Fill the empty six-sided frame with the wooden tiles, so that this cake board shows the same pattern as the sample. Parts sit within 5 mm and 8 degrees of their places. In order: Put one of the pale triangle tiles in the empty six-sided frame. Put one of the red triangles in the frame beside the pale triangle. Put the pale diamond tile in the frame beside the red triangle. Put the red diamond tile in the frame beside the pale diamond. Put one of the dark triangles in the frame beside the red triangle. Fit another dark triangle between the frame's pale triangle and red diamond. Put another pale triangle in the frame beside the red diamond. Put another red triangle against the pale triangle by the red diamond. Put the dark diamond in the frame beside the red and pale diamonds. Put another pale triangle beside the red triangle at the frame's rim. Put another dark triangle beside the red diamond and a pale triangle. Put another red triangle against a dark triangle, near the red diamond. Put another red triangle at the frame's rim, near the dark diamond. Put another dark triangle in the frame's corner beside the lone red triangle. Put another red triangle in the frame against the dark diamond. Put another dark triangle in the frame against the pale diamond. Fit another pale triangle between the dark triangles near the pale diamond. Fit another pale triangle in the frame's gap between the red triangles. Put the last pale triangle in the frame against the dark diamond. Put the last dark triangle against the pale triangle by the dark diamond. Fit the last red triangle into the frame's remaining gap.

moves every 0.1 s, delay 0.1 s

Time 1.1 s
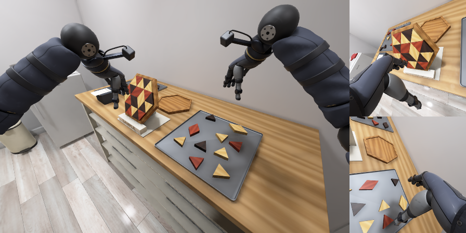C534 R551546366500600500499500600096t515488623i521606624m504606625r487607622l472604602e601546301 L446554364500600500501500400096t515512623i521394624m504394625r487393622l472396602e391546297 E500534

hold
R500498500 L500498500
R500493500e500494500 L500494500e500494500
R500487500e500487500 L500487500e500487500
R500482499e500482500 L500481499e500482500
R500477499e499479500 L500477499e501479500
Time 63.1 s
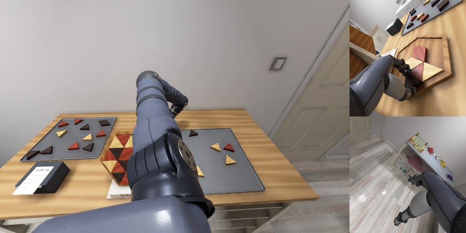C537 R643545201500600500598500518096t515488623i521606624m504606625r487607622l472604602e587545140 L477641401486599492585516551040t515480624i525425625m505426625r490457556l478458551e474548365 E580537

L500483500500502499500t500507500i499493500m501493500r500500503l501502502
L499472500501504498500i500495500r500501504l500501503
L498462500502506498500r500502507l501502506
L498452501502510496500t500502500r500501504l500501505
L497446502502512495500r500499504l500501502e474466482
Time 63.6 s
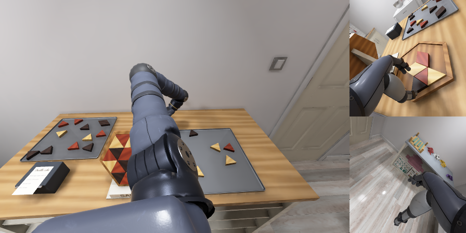C537 R642545201500600500598500518096t515488623i521606624m504606625r487607622l472604602e587545139 L476627401488599494589513544054t515487624i524419625m506418625r490459561l479460555e466536361 E580537

L495444504502513494500r500500502l500500502
L492448507502513494500r500500502
L486457508501511496500
L480469507500509497500r500501501l500500502
L478485500500506497500r500501501
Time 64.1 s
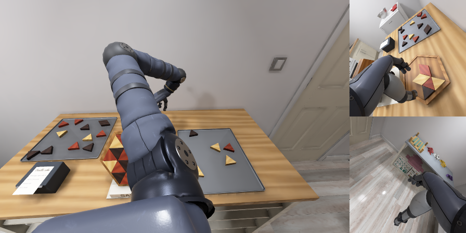C537 R642545201500600500598500518096t515488623i521606624m504606625r487607622l472604602e587545140 L472601405497600499597503523055t515488624i524419625m506418625r490459564l478461558e455522350 E580537

L479498493500504498500
L484504492500503499500r500500501
L491505494r500500501l501500500
hold
L500501499
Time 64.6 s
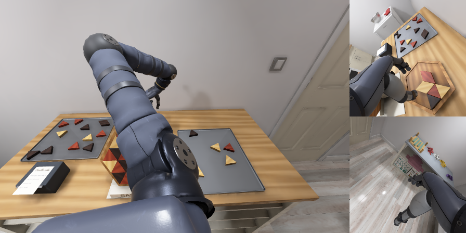C537 R643545201500600500598500518096t515488623i521606624m504606625r487607622l472604602e588545140 L464600402500600499599500517055t515488624i524419625m506418625r490459566l478461560e450519346 E580537

hold
hold
B500500499
B500500489
B500500472
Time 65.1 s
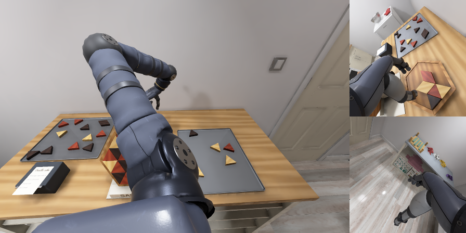C537 R643545201500600500598500518096t515488623i521606624m504606625r487607622l472604602e588545140 L464600402500600499598501517055t515488624i524419625m506418625r490460566l479461560e450519345 E580537

R500500498 B500500457
L502499499 B500500453
L502499499501500500500 B500500462
R500500500 B500500480
L497501501 B495500495
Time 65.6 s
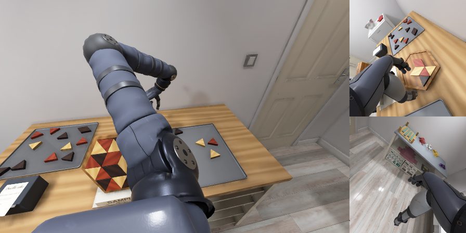C537 R642546200500600500598500518096t515488623i521606624m504606625r487607622l472604602e587545140 L464600402499600500598500517055t515488624i524419625m506418625r490460566l479461560e450519346 E580537

R499499504 B484500501
B470500501
L495499498500500499500 B457500500
B448500500
B441500499
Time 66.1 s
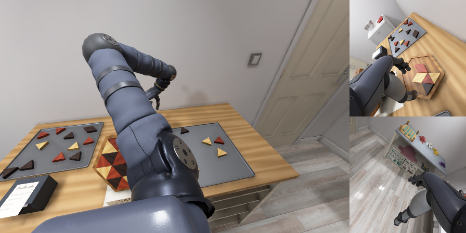C537 R642546201500600500598500518096t515488623i521606624m504606625r487607622l472604602e589545140 L463600402500600500598500517055t515488624i524419625m506418625r490460566l479461560e452519346 E580537

B438500499
B438500500
B441500500
B447500500
B456500500
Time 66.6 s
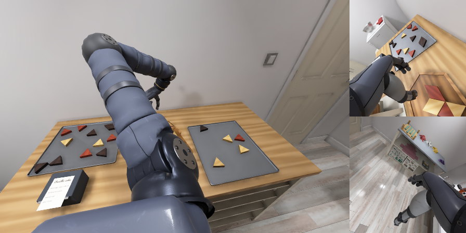C537 R643545201500600500598500518096t515488623i521606624m504606625r487607622l472604602e588545140 L464600402500600500598500517055t515488624i524419625m506418625r490460566l479461560e450519345 E580537

B467500500
B481500500
B494500502
B500500511
B501500525
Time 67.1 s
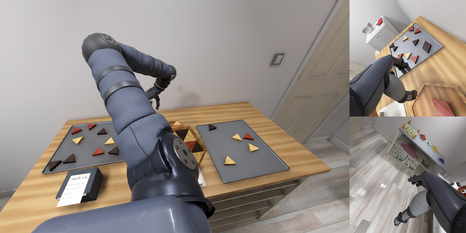C537 R643545201500600500598500518096t515488623i521606624m504606625r487607622l472604602e587545140 L464600402500600500598500517055t515488624i524419625m506418625r490460566l479461560e450519345 E580537

L499500500 B500500540
R496498502 L495500501 B500500553
B500500563
R500499502 L498500500 B500500569
B500500573
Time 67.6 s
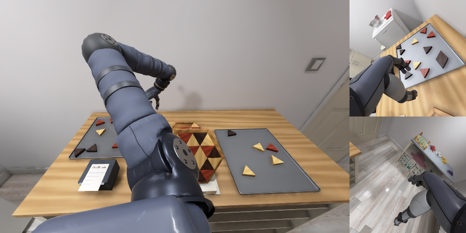C537 R643545201500600500598500518096t515488623i521606624m504606625r487607622l472604602e588545140 L463600402500600500598500517055t515488624i524419625m506418625r490460566l479461560e450519345 E580537

B500500574
R499500500 B500500573
B500500567
R499500500 B500500560
L501500500 B500500549
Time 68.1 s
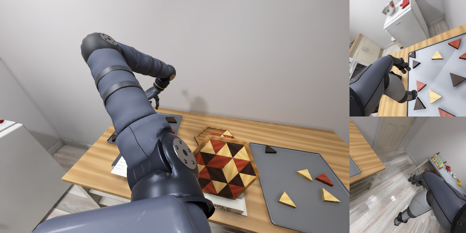C537 R643545201500600500598500518096t515488623i521606624m504606625r487607622l472604602e588545140 L463600402500600500598500517055t515488624i524419625m506418625r490460566l479461560e450519344 E580537

B500500537
R500500497 L502499499 B500500522
B500500509
R500500498 L502500499
hold
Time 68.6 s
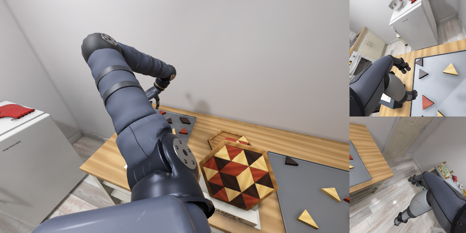C537 R642545201500600500598500518096t515488623i521606624m504606625r487607622l472604602e588545139 L464600402500600500598500517055t515488624i524419625m506418625r490460566l479461560e450519345 E580537

hold
hold
hold
R500502500 L500502500
R500509500e500509500 L500509500e500509500
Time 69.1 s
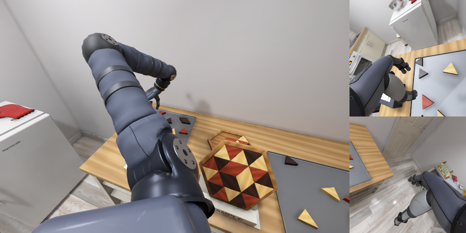C537 R643546201500600500598500518096t515488623i521606624m504606625r487607622l472604602e587545139 L464601402500600500598500517055t515488624i524419625m506418625r490460566l479461560e450519345 E580537

R500517499e500518500 L500517500e500518500
R500524500e500523499 L500523500e500523500
R500527500e500524498 L500526500e500523501
R500524500e500522499 L500524500e500521501
R500519499e500520500 L500520500e500519500
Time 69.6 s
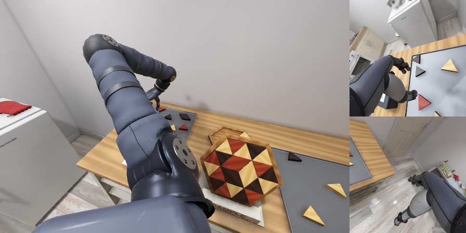C537 R642547201500600500598500518096t515488623i521606624m504606625r487607622l472604602e587545139 L464602402500600500598500517055t515488624i524419625m506418625r490460566l479461560e450518346 E580537

R500518500e500519501 L500518500e500519500
R500519500e500519500 L500518500e500519499
R500514500e500516502 L500514500e499518498
R500506500e500509502 Le499511498
hold
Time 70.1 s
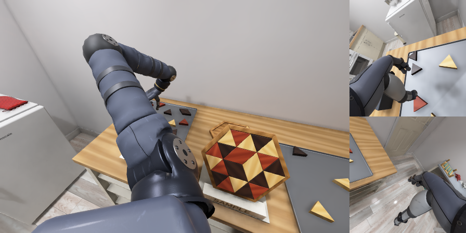C537 R642545201500600500598500518096t515488623i521606624m504606625r487607622l472604602e587545139 L464600402500600500598500517055t515488624i524419625m506418625r490460566l479461560e450519345 E580537

hold
hold
hold
L499509500500497500500
L495517499500492500500
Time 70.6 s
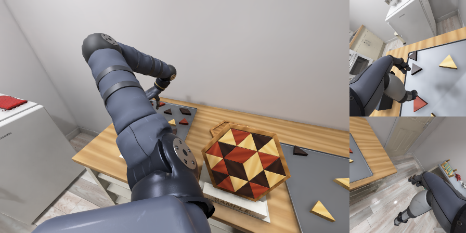C537 R643545201500600500598500518096t515488623i521606624m504606625r487607622l472604602e587545140 L464601402500600500598500519055t515488624i524419625m506418625r490460566l479461560e450520346 E580537

L483523498500484500500
L470523498500476500500
L459516497500470500500
R499500499 L454509495500467500500
L452505495500465500500
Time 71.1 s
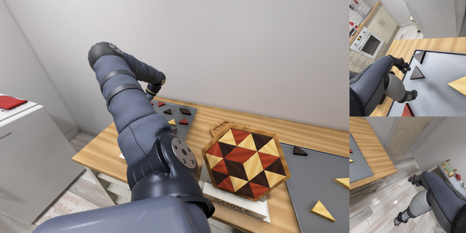C537 R643545201500600500598500518096t515488623i521606624m504606625r487607622l472604602e587545139 L450611401500600500583500555055t515488624i524419625m506418625r490460566l479461560e450524348 E580537

L453505495500466500500
L456512496500469500500
L462520497500472500500
L475524498500479500500
L488525499500487501500
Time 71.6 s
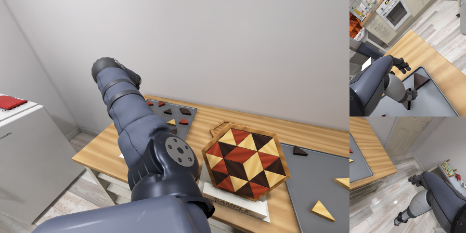C537 R642545201500600500598500518096t515488623i521606624m504606625r487607622l472604602e587545139 L426619398501600500537500593055t515488624i524419625m506418625r490460566l479461560e447537351 E580537

L497518499500494501500
L500509500
hold
hold
hold
hold
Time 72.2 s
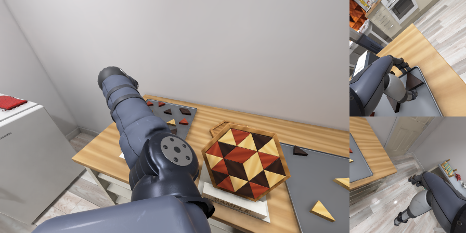C537 R642545201500600500598500518096t515488623i521606624m504606625r487607622l472604602e587545139 L425624398500600500532500595055t515488624i524419625m506418625r490460566l479461560e448542353 E580537

hold
L500500499
L499500499
hold
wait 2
L500500504t500495500i500505500m500505500
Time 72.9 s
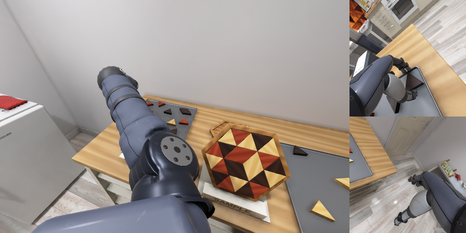C537 R642545201500600500598500518096t515488623i521606624m504606625r487607622l472604602e587545139 L425624398500600500532500595055t515488624i524419625m506418625r490460566l479461560e448541353 E580537

L500500507500499500500
L501502505t500495500i500505500m500505500
L501504502t500496500i500505500m500505500
L500503500t500496500i500505500m500505500
hold
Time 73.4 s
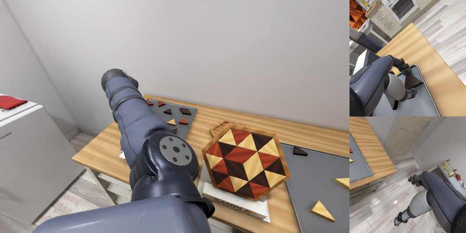C537 R642545201500600500598500518096t515488623i521606624m504606625r487607622l472604602e587545139 L425625400500600500531500595042t515482624i524425625m506425625r490460566l479461560e449544354 E580537

Lt500499500i500501500m500501500
L500498500t500495499i499502499m500501499r500500499l500500499
L500491500500502500500t500491498i499504499m500503498r500500497l500500497
L502481500500504500500t501489498m500505498
L513472498500512500500i499505500m500506499r500500497
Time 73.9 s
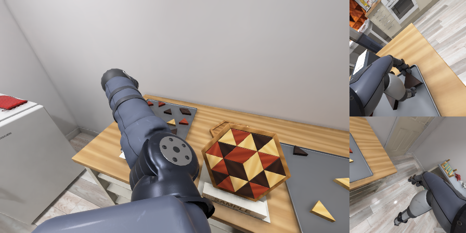C537 R642545201500600500598500518096t515488623i521606624m504606625r487607622l472604602e587545139 L425623400500600500533500594037t515479624i524428625m506427625r490460564l479461558e449541353 E580537

L527468498500521500500i499506499r500500497l501500498
L544475498500529500500t500491499l501499498
L557486497500534500500t500490499i499506499m501506499r500500497l501499498e502474491
L560495497500536500500r500500497l500500498
L557499498500536499500
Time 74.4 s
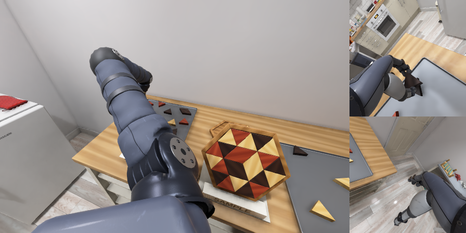C537 R642545201500600500598500518096t515488623i521606624m504606625r487607622l472604602e587545140 L443611399500600500568500573036t515479624i524429625m506428625r491460561l479460555e449527349 E580537

L554501497499536499500t500490498m500505499r499499497l500500498
L552501497500537500500t500492499i499504499m500504499l500499498
L550500497500537500500t500494499i500503499m500503499
L549500497500537499500t500495499m500502499r500498499
L547500497500537499500t500496499i500502500r500499501l500500501
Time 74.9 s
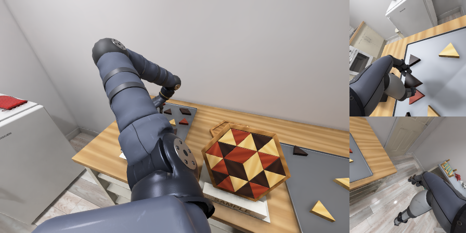C537 R642545201500600500598500518096t515488623i521606624m504606625r487607622l472604602e587545139 L472611398499600500599501513037t515480624i524428625m506428625r490459557l478459552e453522349 E580537

L546500498500536500500t500495499i499502500
L545500498500536500500t501491499i499504500m500504499e504505505
L545500498500537499500t501489498i499505499m500505499r500499499l500499499
R500500500 L545500498500537499500
L545500497500537500500i499506499m501506499r500499498l500499498
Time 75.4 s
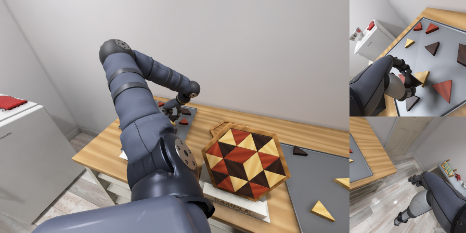C537 R642545201500600500598500518096t515488623i521606624m504606625r487607622l472604602e587545139 L499611397500600500581500441036t515479624i524428625m505428625r490458558l478459552e457524352 E580537

L544500497500537500500t500492499i499505499m501505499
L544500498500537499500t500493499
L544500498500536499500t500495499i499504499m500504499l501501500
L545500498500536499500t500496500i499503500m500503500r500501502l501501501
L546500498500537499500i499502500r500501503l501501502
